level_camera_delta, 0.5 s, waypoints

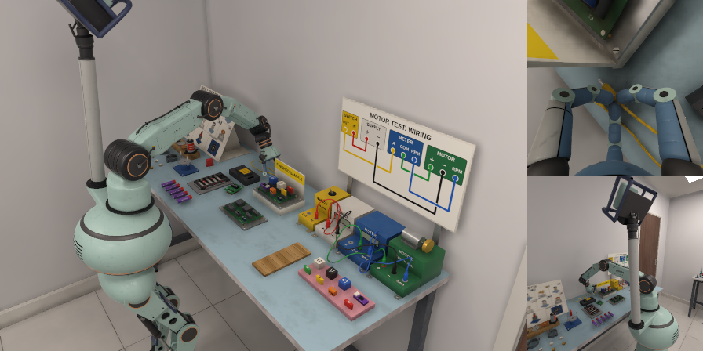R 49 973 1757, 35 85 -39, -56 53 64, 6, tips 0 -12 130, 10 5 131, -9 5 131. Base. Camera 998, -1 48 88, 100 2 0

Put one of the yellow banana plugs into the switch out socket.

R489425524509496495494t500502499i496498498m505499497 B500500500
